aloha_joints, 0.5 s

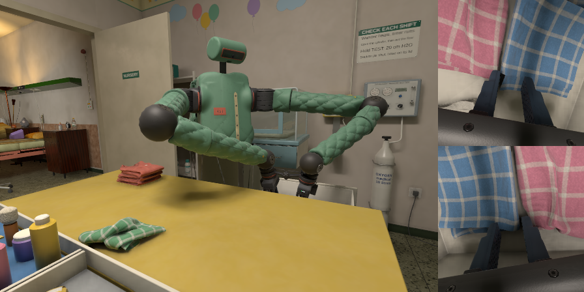R joints 82 14 -118 123 59 -55 69, 429 158 729, -3 29 -96, 75 -62 -21, 28. L joints 83 55 -116 124 84 -72 -64, 504 240 729, -29 1 -96, -70 68 22, 29. Torso joints 653. Base. Camera 1330 -298 1143, -97 20 -16, 21 98 -2
[1.451, 0.952, -2.028, 2.163, 1.464, -1.263, -1.114, 0.26, 1.437, 0.241, -2.051, 2.150, 1.036, -0.955, 1.210, 0.26, 0.653, 0.000, 0.000, 0.000]

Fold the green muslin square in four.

[1.455, 0.966, -2.004, 2.182, 1.441, -1.227, -1.104, 0.26, 1.468, 0.235, -2.051, 2.163, 1.041, -1.009, 1.231, 0.26, 0.653, 0.000, 0.000, 0.000]
